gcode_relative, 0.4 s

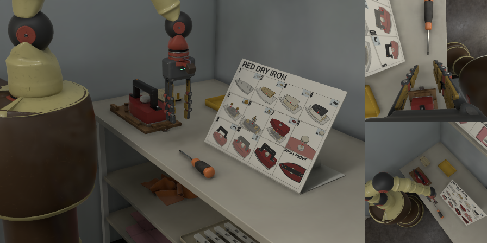R 362 -285 122, 0 -2 -100, -97 23 0, 44. Base. Camera -667 -1412 701, 63 68 -37, 74 -68 1

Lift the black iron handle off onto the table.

G91 G1 X30.9 Y97.5 Z31.3 A0.2 B-0.1 C1.2 S43.8
